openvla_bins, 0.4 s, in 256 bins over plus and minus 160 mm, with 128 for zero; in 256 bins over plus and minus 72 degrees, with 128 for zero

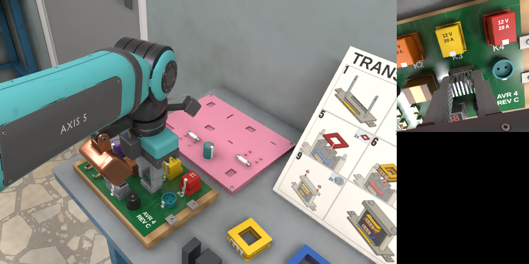R -88 81 674, -3 77 64, 68 48 -55, 27. Camera 541, 4 -77 -63

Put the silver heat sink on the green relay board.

128 124 126 128 128 128 85
